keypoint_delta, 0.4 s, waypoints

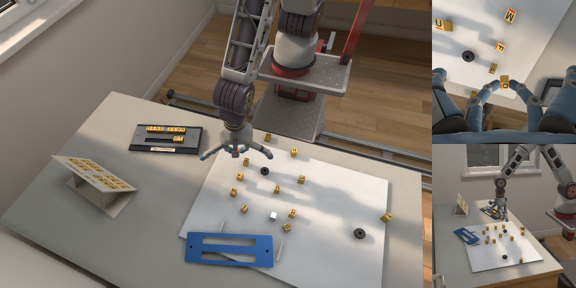R 8 671 430, 1 100 0, -100 1 3, 126, tips 18 -98 131, 18 104 128, -18 15 149, -18 -14 149. Camera 758, -7 82 57, 100 8 0

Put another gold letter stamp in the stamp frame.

R408500537470501420524498581i500500501m500489496r500511496
